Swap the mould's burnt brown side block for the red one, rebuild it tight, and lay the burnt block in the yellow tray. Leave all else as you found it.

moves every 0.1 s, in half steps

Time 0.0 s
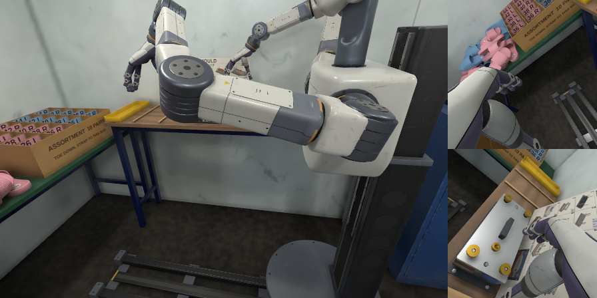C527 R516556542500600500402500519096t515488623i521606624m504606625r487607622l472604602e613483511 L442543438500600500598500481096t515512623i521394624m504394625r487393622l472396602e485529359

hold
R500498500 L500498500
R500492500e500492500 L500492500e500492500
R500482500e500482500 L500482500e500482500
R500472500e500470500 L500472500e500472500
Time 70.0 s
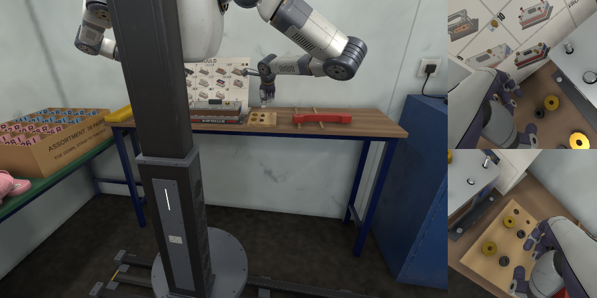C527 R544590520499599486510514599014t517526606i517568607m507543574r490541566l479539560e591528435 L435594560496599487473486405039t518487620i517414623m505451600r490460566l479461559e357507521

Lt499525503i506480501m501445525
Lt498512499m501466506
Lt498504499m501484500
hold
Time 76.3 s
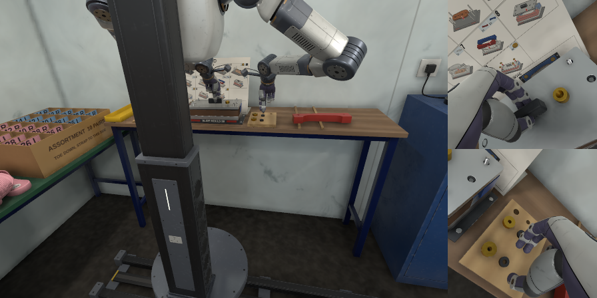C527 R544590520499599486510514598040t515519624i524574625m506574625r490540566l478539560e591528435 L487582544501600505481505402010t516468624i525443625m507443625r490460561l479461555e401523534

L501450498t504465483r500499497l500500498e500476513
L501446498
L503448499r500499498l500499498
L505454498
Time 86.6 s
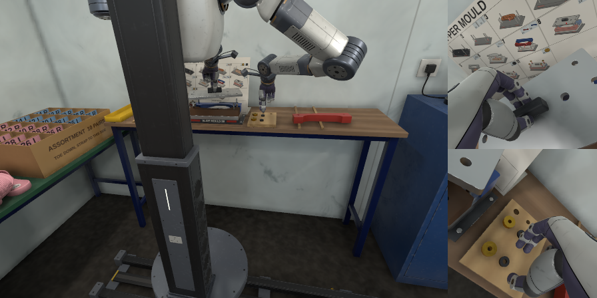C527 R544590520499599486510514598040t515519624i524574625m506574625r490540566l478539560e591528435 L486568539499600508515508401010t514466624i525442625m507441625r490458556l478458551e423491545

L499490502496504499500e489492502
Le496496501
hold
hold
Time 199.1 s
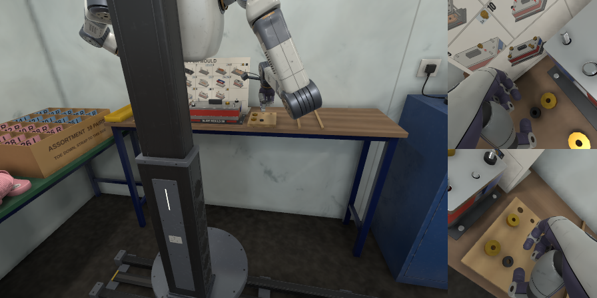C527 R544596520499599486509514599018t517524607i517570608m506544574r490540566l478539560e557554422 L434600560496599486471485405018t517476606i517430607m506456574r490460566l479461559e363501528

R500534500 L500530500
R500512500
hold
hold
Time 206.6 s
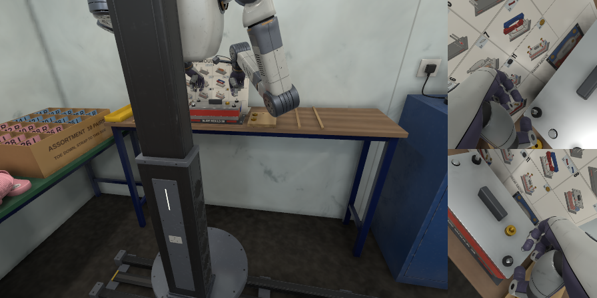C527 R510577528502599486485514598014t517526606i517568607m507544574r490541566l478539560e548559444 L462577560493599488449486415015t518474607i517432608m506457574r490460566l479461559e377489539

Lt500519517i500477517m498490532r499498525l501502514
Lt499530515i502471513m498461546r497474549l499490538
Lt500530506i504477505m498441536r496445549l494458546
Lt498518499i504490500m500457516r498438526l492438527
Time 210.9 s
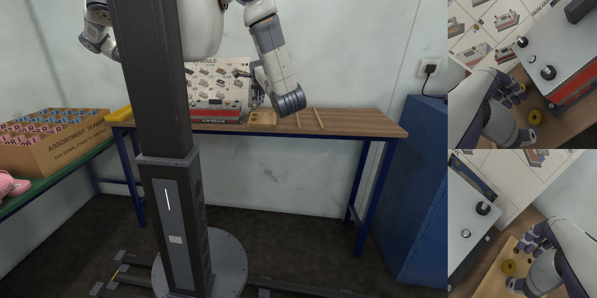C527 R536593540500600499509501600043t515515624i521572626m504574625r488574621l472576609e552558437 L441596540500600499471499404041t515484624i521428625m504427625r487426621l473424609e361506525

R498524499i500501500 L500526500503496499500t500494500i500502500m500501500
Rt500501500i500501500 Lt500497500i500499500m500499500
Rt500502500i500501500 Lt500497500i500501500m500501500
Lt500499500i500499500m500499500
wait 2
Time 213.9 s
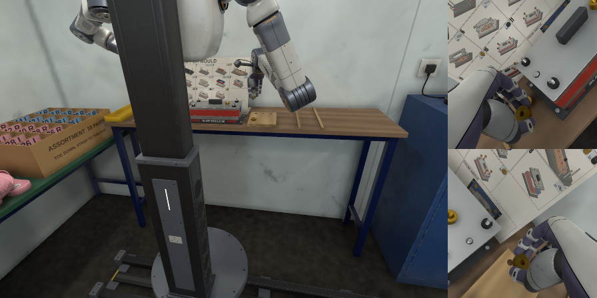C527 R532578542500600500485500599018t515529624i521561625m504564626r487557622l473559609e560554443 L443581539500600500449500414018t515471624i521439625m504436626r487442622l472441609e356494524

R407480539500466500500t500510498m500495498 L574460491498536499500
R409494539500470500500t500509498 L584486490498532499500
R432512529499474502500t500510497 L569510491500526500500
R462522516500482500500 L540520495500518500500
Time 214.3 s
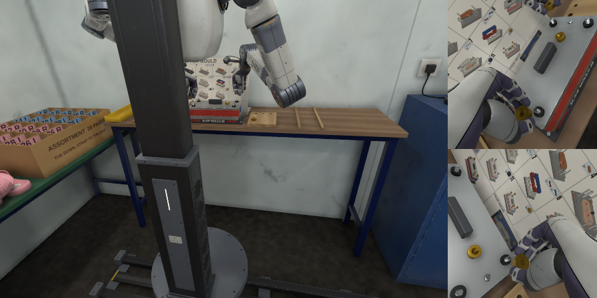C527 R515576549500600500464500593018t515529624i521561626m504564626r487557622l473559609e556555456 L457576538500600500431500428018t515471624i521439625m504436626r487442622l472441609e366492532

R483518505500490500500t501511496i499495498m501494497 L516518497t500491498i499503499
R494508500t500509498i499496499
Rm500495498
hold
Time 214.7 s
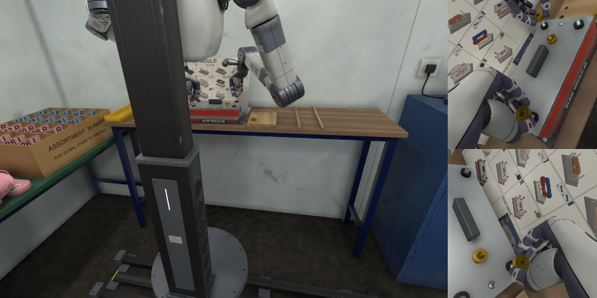C527 R513579549500600500460500591018t515529624i521561626m504564625r487557622l473559609e555555457 L459578537500600500428500430018t516471624i521439625m504436626r487442622l472441609e368493533

hold
hold
R499504497 L501504498
R497508497 L501508498
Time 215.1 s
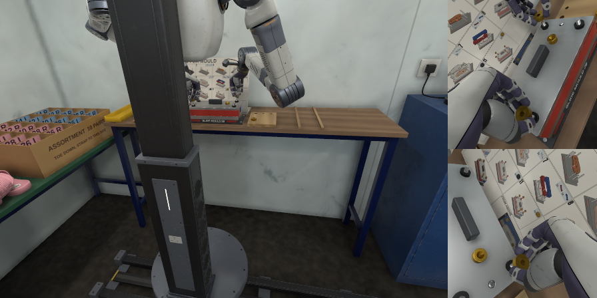C527 R513579549500600500460500592018t515529624i521562626m504564625r487557622l473559609e555555456 L459579537500600500428500430018t516471624i521439625m504436626r487442622l472441609e367493533

R498512499 L501512498
R500510500 L502512501
R500512500 L500512500
R500510500 L500510500e508502503
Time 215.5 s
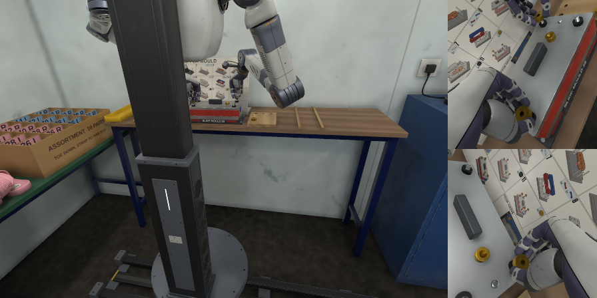C527 R512581549500600500460500592018t515529624i521562626m504564625r487557622l473559609e555555455 L460581537500600500428500430018t516471624i521439625m504436626r487442622l472441609e368495533

hold
R500502500
L501500498500502500500
hold
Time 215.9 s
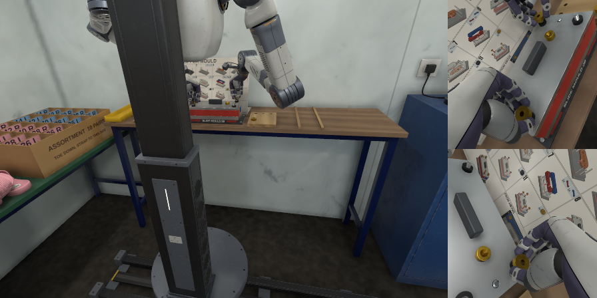C527 R512582549500600500460500592018t515529624i521562626m504564625r487557622l473559609e555555455 L459582537500600500428500430018t515471624i521439625m504436626r487442622l472441609e369495533

hold
Rt500505499i500498499m500497499 L500500500t500496499i500501500m500503499
Rt500501500i500501500m500499500 Lt501500500i500501500m500501500
Rt500498500i500502500m500502500r500502500l500502500 Lt500502500i500498500m500498500r500498500l500498500
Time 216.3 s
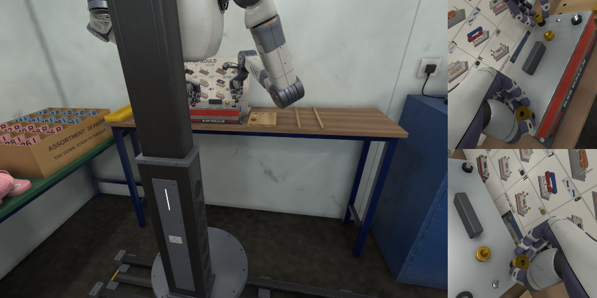C527 R512582549500600500460500592019t515529625i521562626m503565626r487557622l473559609e555555455 L459582537500600500428500431020t516472624i521439625m504436626r487442622l472441609e369495533

Rt500496500i500504500m500504500r500505500l500505500 Lt500504500i500496500m500496500r500495500l500495500
Rt500492500i500509500m500508500r500514500l500510500 Lt499506500i500491500m500492499r500489500l500491500
Rt500494500m500506500r500512500l500510500 Lr500488500l500490500
Rt500497500i500505500m501503500r500508500l500509500 Lt500502500m500497499l500490500
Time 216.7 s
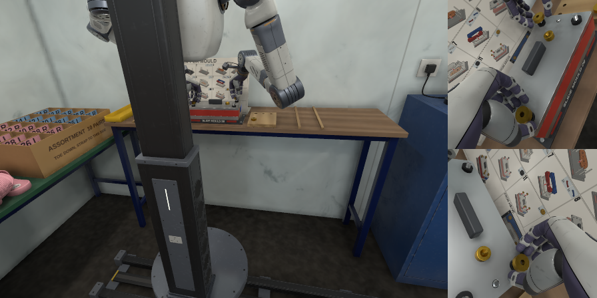C527 R513582549500600500460500592034t515522625i521570626m503572626r487569622l473568609e555555455 L460582537500600500428500431033t515477624i521431625m504429625r487432622l472432609e369495533

Ri500501500
Rt500501500l500503500 Li500499500
hold
R513502505t500505499i500498499m500498499r500498500l500499500 L490502511t500497500r500502500l501502500
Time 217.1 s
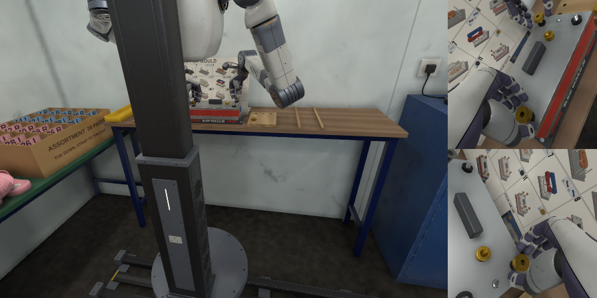C527 R513582549500600500460500592034t515522625i521571626m504572626r487571622l473574609e555555455 L459582537500600500428500431034t515478624i521429625m504428625r487428622l472426609e369495533

R538506518t500509498i500495499m500497499 L470506530t500492499i500503500m500501500
R539506527t500503500i500498500m500499500r500499500 L461506532t500498500i501500500m500500501l500502500
R513504528t500506499i500497500m500498500l500499500 L465504515t500494499i500503500m500502500
R468500512t500496501i500501500m500499500 L489500483t500503500i500500501m500502500
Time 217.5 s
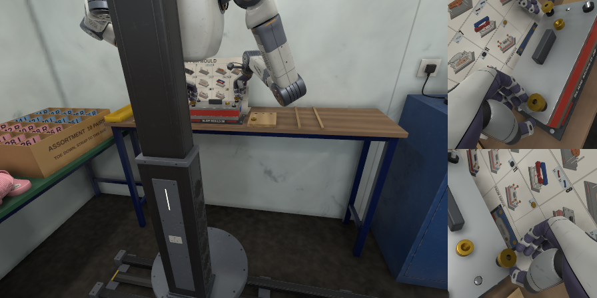C527 R517583554500600500460500592024t515529624i521567625m504569625r487570622l472572609e557554457 L453583541500600500428500431026t515472624i521431625m504429625r487430621l472428609e363493530

R435500487i500501500 L519500454t500503501e515520505
R424500457t502496501 L547500436e542532519
R431500432 L561502426i501504499e559540526
R474498442t509508499 L554500458i501505499
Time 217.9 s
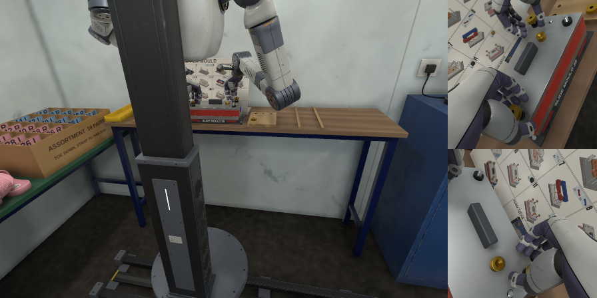C527 R505583546500600500460500592031t515523625i521569625m504569625r487570622l472572609e551557455 L462583531500600500428500431031t515476625i521431626m504429626r487425622l472428609e369498533

R530498475t502503499 L536500511m501505499
R572500513t500501500 L507500558i499500500m500501500r501505499
R588502538e536482511 L473502575i500499500
R568504546r500493499 L445502557
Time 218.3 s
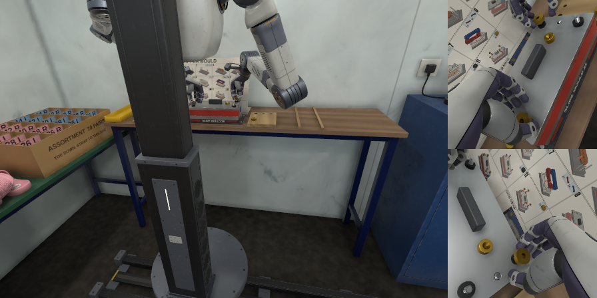C527 R516583548500600500459500591033t516525624i522574626m505572626r487571622l472572609e557555453 L461583540501600499428499431034t522480625i521431625m504431625r488431621l472428609e371496534

R521504548m499494499 L434500523t496498499r500499500e444474471
R471500534i499495499 L456498486t493493499
R431500503i500499500m499500500 L501500451
R426500464m500501500 L538502437t499499500
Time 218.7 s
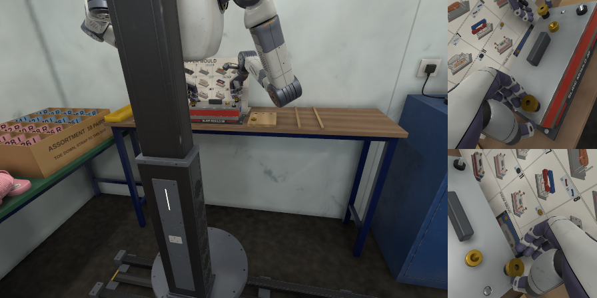C527 R511583552501600500460501592038t508516625i521569625m504569625r488570622l472572609e554555458 L456583537500600500428500431032t515475625i521425626m504431625r488430621l472428609e364494531

R435500434 L560502428i500505499
R478498443t505508499 L554502456t500501500e555528524
R532500476t501502500 L539500510m501506499r500503500e542498524
R572500513 L507500558m500501500r501505499
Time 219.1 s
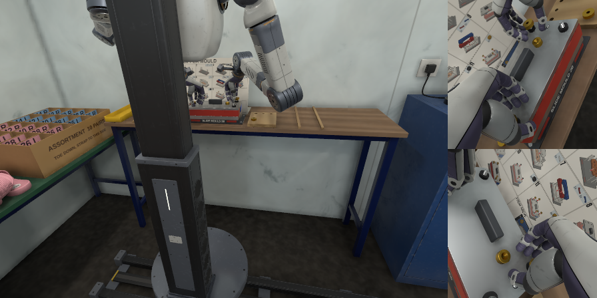C527 R508583544500600501459499591029t516525624i521569625m504570625r489576623l472572609e553557451 L464583533500600500428500431029t515476625i521431625m504431625r487430622l472428609e373499535

R589504537 L471500575i500499500r500502500
R568504546r499493499 L445502557
R523502549m500493499 L434500523
R469500533i499495499m500498500 L459498485t494493499r500499500
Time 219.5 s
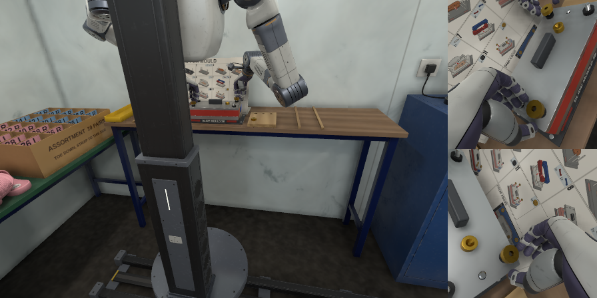C527 R518583553500600500460500592029t516525625i521570625m504569625r487569622l472572609e558554456 L455583542500600500428500431032t515477625i521430625m504431626r487431622l472428609e365494531

R431500503i500499500 L499500449e499514496
R426500464 L538502437t500499500e535530515
R434500436 L559502430i501505500e556542522
R479500441t505508499 L556502457i500506500m501503499e553530524
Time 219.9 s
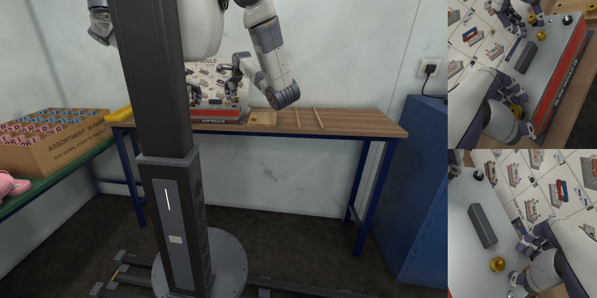C527 R505583546500600500460500592030t515524625i521569625m504569625r487569622l472572609e551557455 L461583531500600500428500431031t515476625i521430625m503428626r487426622l472428609e369498532

R532500476t501502500 L539500510i500502500m501506498r501503500e537504520
R572500513 L507500558m500501500r501505499e505480508
R588502538t499499500 L470500576i500499500r500501500e472464494
R568504546 L445500557e452466480
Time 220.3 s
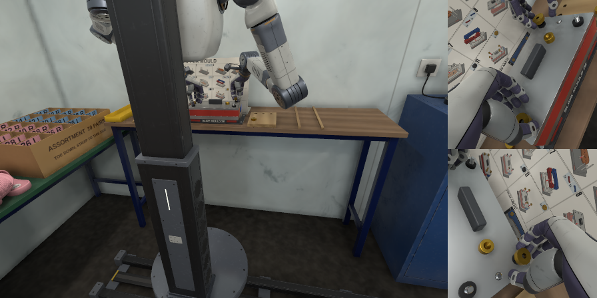C527 R516583548500600500459500591033t515525625i522574626m504572626r487570622l472572609e557555452 L461583540501600499428500431034t522480625i521431625m504431626r488430622l472428609e371497534

R525502549m499493498 L434500523e441476470
R471500532i499495499m500499499 L459498485t493493499e460496475
R431500503i500499500 L499502449e496520492
R424500464m500501500 L538502437t500499500e532534512
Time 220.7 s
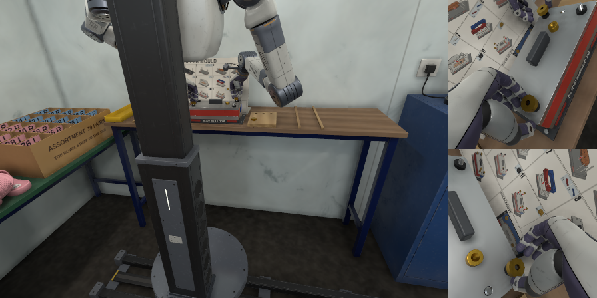C527 R511584552501600500460501592038t508516625i521569625m504569625r487569622l472572609e554555458 L456583537500600500428500431033t515475625i521425626m504430626r488430622l472428609e364495530

R434500436t508507500 L559502430e554542522
R482500444 L554500458i500506499m501503499e554530522
R534500476t501502500 L539500510i500501500m501506498e537504520
R572498513 L507500556m500501499r501505499e507480509
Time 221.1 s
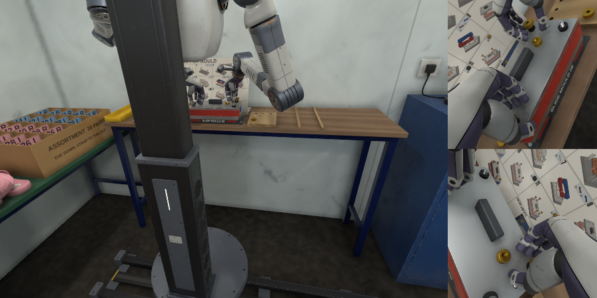C527 R508583544500600501459499591029t516525625i521569626m504569625r488576623l472572609e553557451 L464583534500600500428500431029t515475625i521431625m504431625r487430622l472428609e373500534

R587502536 L471500575r500501499e476464496
R566504545 L444502554
R523502549m500493499 L434500523
R471500534i499494499m500498500 L458498487t493494499
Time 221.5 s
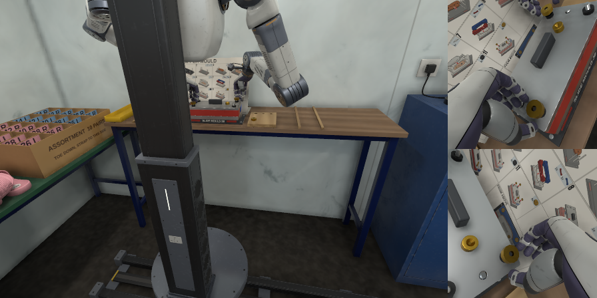C527 R518584553500600500460500592029t515524625i521570626m504569625r487569622l472572609e558554456 L455583542500600500428500431031t516477625i521431626m504431625r487430621l472428609e365494531

R431500503i500499500 L501502451r500500501
R426502464m500501500 L538502437
R436500436t508507500 L560502428e555540524
R481498442t505508499 L554500456i500506499e552524525
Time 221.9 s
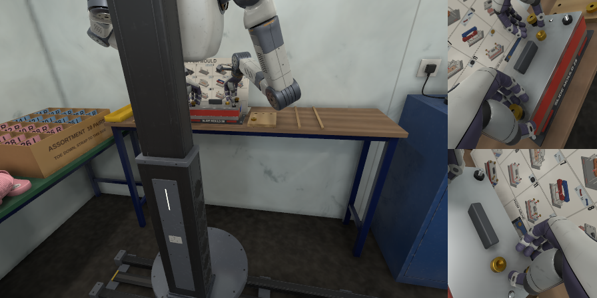C527 R505584546500600500460500591030t515524625i521569626m504569625r487569622l472572609e552557455 L461584531500600500428500431031t515476625i521430626m503428625r486426623l472428609e368500532

R532498476t501502500 L539500510i500501500m501506499r501503499e539500523
R572500513 L507500556m501501500e507480509
R588504538t499499500 L473502575e476466496
R568504546 L446502555e452468480
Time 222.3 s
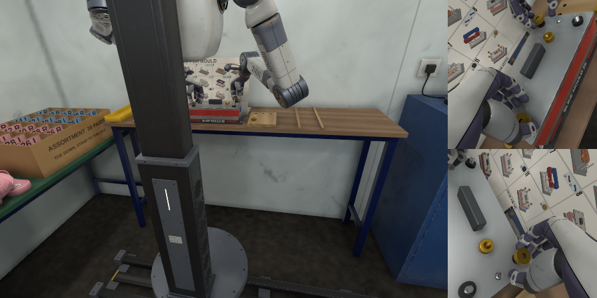C527 R516584548500600500459500591033t515525625i522574626m504572626r487570622l472572609e558554452 L461584540501600499428500431034t522480625i521431626m504431625r488430621l472428609e371497534

R523502549i499498499m500493498 L434500523e440480467
R471500534i499495499m500498500 L456498486e458494474
R431500503 L501500451
R426500464m500501500 L538502437
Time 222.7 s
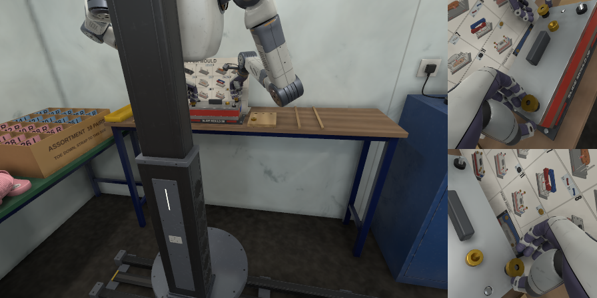C527 R511584552501600499460501592038t508516625i521569625m504569625r487569622l472572609e555554458 L456583537500600500428500431033t515476625i520425626m504431625r488430621l472428609e364496530

R435500434t508506500 L560502428i501504499
R479500441t506508499 L554500456i500506499
R532500476t501502500 L539500510i500501500m500505499e539500523
R571500515 L507500556e510476512
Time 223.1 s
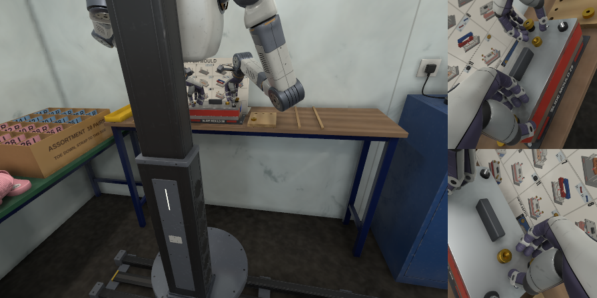C527 R508583544500600501459499591029t516525624i521569625m504570625r488576623l472572609e554556451 L464583533500600500428500431030t515476625i521431626m504431625r488430622l472428609e372501534

R588502538 L471502575i500499500e474466495
R568504546 L445502557m500499500e450468480
R523502549m499493499 L434500523m500499500e443478469
R471500534m500498500 L458498487t494493499e460494475
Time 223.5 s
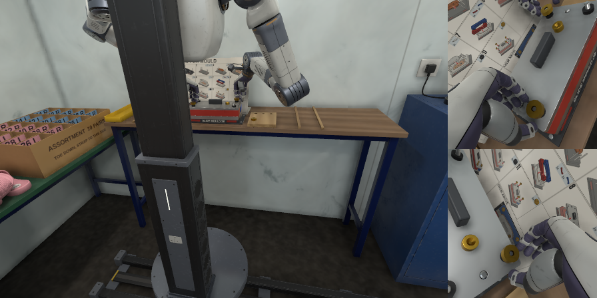C527 R517584553500600500460500591029t515524625i521569626m504569625r487569622l472572609e559553456 L455584541500600500428500431031t515477625i521431625m504430625r488430621l472428609e365495531

R431498503 L499500451e496518492
R426502464m500501500 L538502437t500499500e531532513
R434500436 L561502426
R480498444t505507499 L556500457i500506499
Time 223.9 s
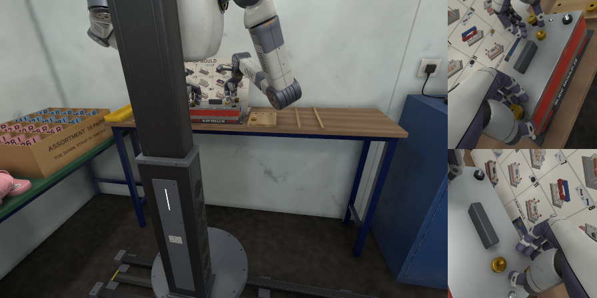C527 R505584546500600500460500591030t515523625i521569625m504569625r487569622l472572609e552556455 L461584531500600500428500431031t515475625i521430626m504428626r487426622l472428609e368500532

R533498474t501502499 L540500508i500502500m500506499
R572500513 L507500556m500502500
R588504538 L470502576i500499500e474466495
R574504536 L458502562m500499500e465466490
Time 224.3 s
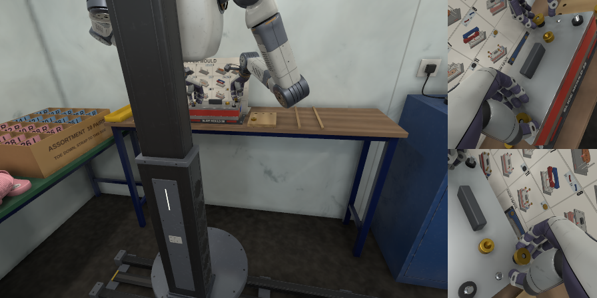C527 R516584548500600500459500591033t515525624i522574626m504572626r487570622l472572609e558554453 L461584540501600499428499431034t522480625i521431625m504431625r488430621l472428609e370498533

R545502516m500493499 L471500534
Ri499494499m500498500 Lt494492499
R504500501i499495499 L501498504t496490498
Rm500501500 Lt497490498
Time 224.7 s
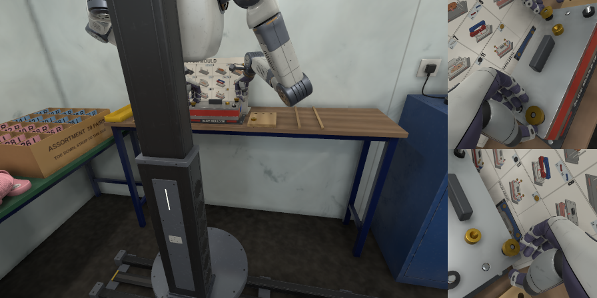C527 R520584549500600500460500592029t515525624i521569625m504569625r487569622l472572609e561553453 L458584543500600499428500431034t514480625i521431625m504430625r488430621l472428609e367496532

Ri500497499 Lt498490498
Lt500491498
hold
R499500502 L501500498t503493499
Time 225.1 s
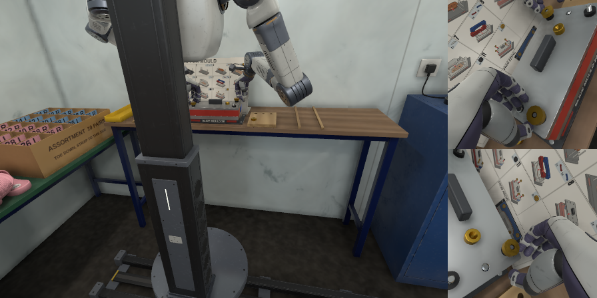C527 R520584549500600500460500592029t515525624i521568625m504569625r487569622l472572609e561553453 L458584543500600500428500431029t511474623i521431625m504430625r488430621l472428609e367496532

R487500519 L482500491
R471500534i501499500 L463500480t505497500
R444500518i500501501 L480500461
R424500485i500502501 L517502442t501504501
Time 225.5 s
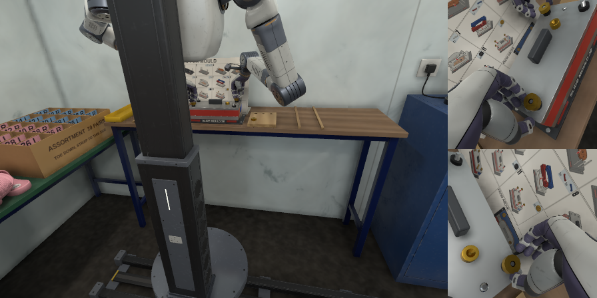C527 R513584553501600500460501592034t509519624i521568625m504570625r487569622l472572609e557554458 L454584539500600500428500431027t516470623i520427626m504430625r488430621l472428609e362496529

R427500450t503502500 L552500434t500505501e544538518
R447498434t508509500 L562502435i501506499e559536526
R502498454 L548500479m501507499e549516524
R550500491t500501500 L528500529i500501500e527492518
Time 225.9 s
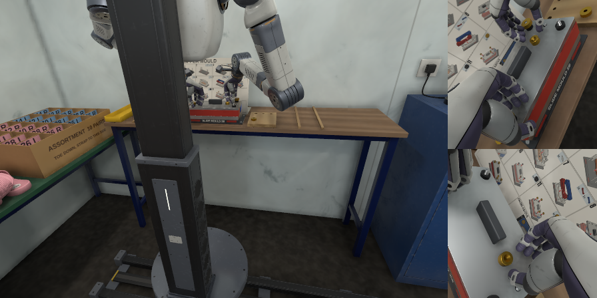C527 R506584544500600500460500591029t516525624i521569626m504570625r488572622l472572609e554556452 L464584531500600500428500431029t515475624i521431625m504431625r488430622l472428609e371502533

R578502524 L492500569m500501500e492474504
R587504542 L459502572e464464489
R552504549m499494499r500495499 L440502542e447468476
R504500546i499495499r500499500 L436500511t494498500
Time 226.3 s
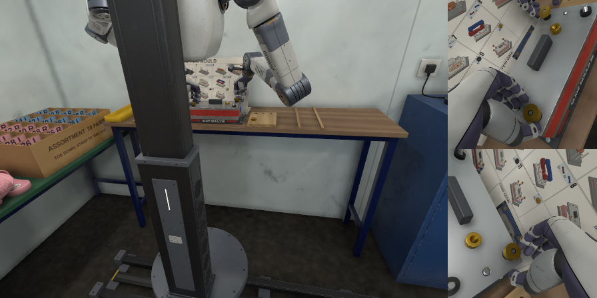C527 R518584551500600500460500591030t515525624i521570626m504570625r487569622l472572609e560553455 L456584542500600500428500431032t518478625i521431625m504431625r488430621l472428609e367496532

R451498523 L474498471t493494499
R424500487r500501500 L514502443
R427500450 L550500433t499499500
R444500431t510509500e477520451 L561500433i501506499
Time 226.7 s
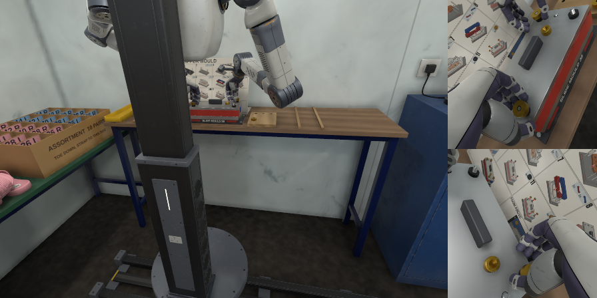C527 R506584548500600500460500591031t513522624i521569625m504569625r487570622l472572609e554555456 L460584533500600500428500430033t515475624i521429626m503426627r487429622l472428609e366499530

R500498453t505505500e504506459 L553500470i500504499
R550498491t501501500e530492481 L530500528i500501500
R580500525 L492500569
R585504541r500493499 L459500572e467460492
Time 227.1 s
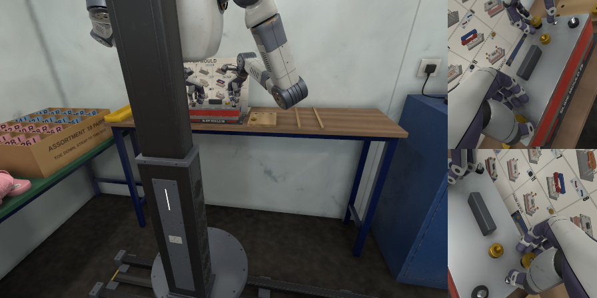C527 R513584546500600500458499591032t515525624i521569625m505575627r487573622l472572609e557555452 L462584538501600499428500431030t518477625i521431625m504431625r488430621l472428609e371500533

R560504552m499497499r500492499 L441500540
R510502548m499495498r500498500 L440498512t494497499
R453500523m500499499 L477500470t494494499
R424498487r500501500 L514502443t498499500
